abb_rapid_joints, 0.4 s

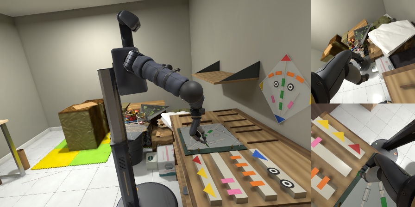R joints 55 49 -97 106 55 -82 -107, 394 -288 939, 51 -29 -81, -86 -5 -52, 0, tips 15 42 124, 17 53 126, 6 45 63, -10 42 57, -22 42 51. L joints 70 77 -84 122 53 -108 134, 400 440 1143, 0 0 -100, 0 -100 0, 33, tips 15 -23 125, 24 -71 126, 6 -71 125, -10 -40 66, -21 -39 59. Torso joints 921. Base. Camera 19 -1043 1427, 15 95 -27, 98 -18 -11
T_ROB_R: MoveAbsJ [54.8,48.8,-97.4,105.9,55.5,-82.3,-106.8], vmax, fine, tool0;
T_ROB_R: g_MoveTo 0.0;
T_ROB_R: Set_thumb [15.4,42.2,124.0];
T_ROB_R: Set_index [17.2,53.0,125.7];
T_ROB_R: Set_middle [6.3,44.9,62.8];
T_ROB_R: Set_ring [-10.2,41.8,56.5];
T_ROB_R: Set_little [-21.8,41.6,51.4];
T_ROB_L: MoveAbsJ [69.6,76.9,-83.6,122.4,52.8,-107.9,134.2], vmax, fine, tool0;
T_ROB_L: g_MoveTo 32.6;
T_ROB_L: Set_thumb [14.5,-23.0,124.6];
T_ROB_L: Set_index [23.8,-70.5,125.7];
T_ROB_L: Set_middle [6.5,-70.6,125.3];
T_ROB_L: Set_ring [-9.7,-40.1,66.4];
T_ROB_L: Set_little [-21.0,-39.4,59.2];
Set_torso [920.7];
Set_base [0.0,0.0,0.0];

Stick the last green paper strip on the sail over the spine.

T_ROB_R: MoveAbsJ [54.0,41.3,-100.3,109.7,45.3,-78.8,-111.5], vmax, fine, tool0;
T_ROB_R: Set_thumb [16.1,50.5,121.1];
T_ROB_R: Set_index [18.5,45.1,122.2];
T_ROB_R: Set_middle [6.3,44.9,62.7];
T_ROB_R: Set_ring [-10.6,42.1,56.2];
T_ROB_R: Set_little [-21.1,40.7,51.9];
T_ROB_L: Set_thumb [14.7,-23.1,124.6];
T_ROB_L: Set_index [23.9,-70.5,125.7];
T_ROB_L: Set_middle [6.5,-70.2,125.4];
T_ROB_L: Set_ring [-9.8,-40.0,66.1];
T_ROB_L: Set_little [-20.8,-39.3,59.2];
